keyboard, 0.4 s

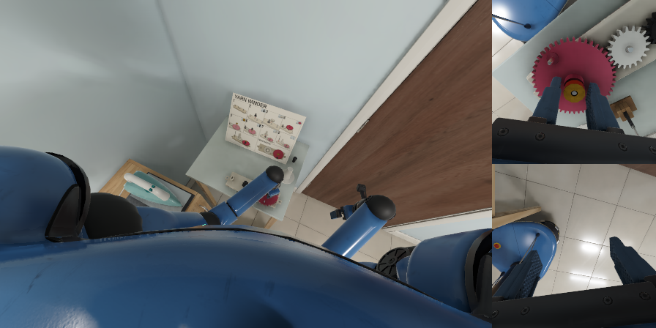R 424 734 139, 8 99 8, 100 -8 -2, 94. L 114 839 277, 0 100 0, -33 0 94, 36. Base. Head 9 62. Camera 905, 0 88 47, 100 0 0

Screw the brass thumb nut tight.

L> a1 s1 q49
